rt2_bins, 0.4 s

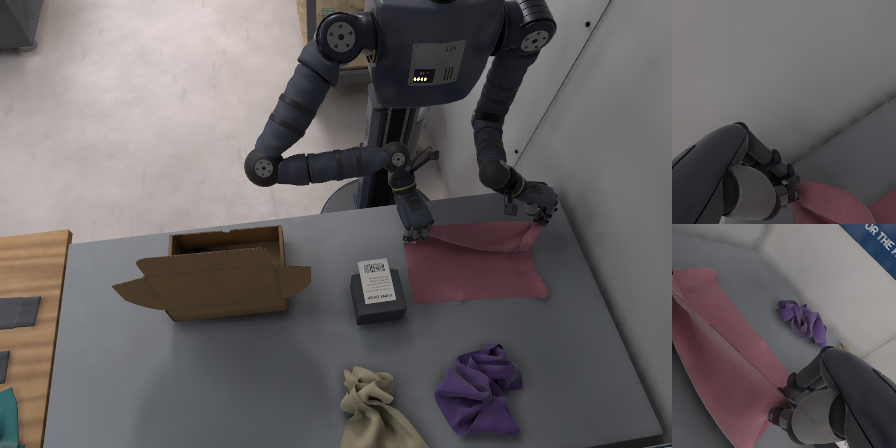R 400 -56 94, 15 5 -99, 93 32 16, 0, tips 17 42 124, 22 52 126, 7 47 125, -13 47 122, -27 49 109. L 406 281 93, 23 31 -92, -12 -93 -34, 0, tips 16 -41 125, 23 -52 126, 4 -49 124, -12 -47 122, -27 -49 109. Base. Camera 956 -385 1196, -48 10 -87, 15 99 3

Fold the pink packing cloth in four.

0 100 128 108 125 134 129 255 128 128 128 128 128 128 128 128 128 128 128 128 128 128 128 100 128 109 128 128 128 255 128 128 128 128 128 128 128 128 128 128 128 128 128 128 128 128 128 128
